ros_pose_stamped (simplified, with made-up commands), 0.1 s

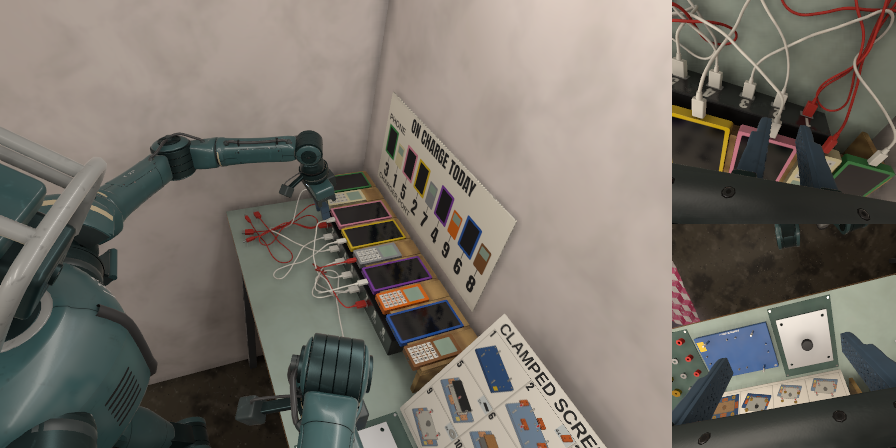R 362 -206 268, 0 0 -100, 0 100 0, 110. L 575 408 121, 23 3 -97, -12 99 1, 26. Base. Camera 257 -405 866, 30 68 -67, 94 -33 9
right_pose: {position: {x: 0.3620, y: -0.2064, z: 0.2676}, orientation: {x: 0.000, y: 1.000, z: 0.000, w: 0.000}}
right_gripper: {position: 0.1100}
left_pose: {position: {x: 0.5747, y: 0.4076, z: 0.1211}, orientation: {x: -0.057, y: 0.991, z: 0.010, w: 0.119}}
left_gripper: {position: 0.0262}
base: {forward: 0.0000, left: 0.0000, turn_left: 0.000}

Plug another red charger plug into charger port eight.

right_pose: {position: {x: 0.3619, y: -0.2063, z: 0.2676}, orientation: {x: 0.000, y: 1.000, z: 0.000, w: 0.000}}
left_pose: {position: {x: 0.5445, y: 0.4342, z: 0.1331}, orientation: {x: -0.208, y: 0.970, z: 0.028, w: 0.125}}
left_gripper: {position: 0.0261}
base: {forward: 0.0001, left: 0.0000, turn_left: 0.000}
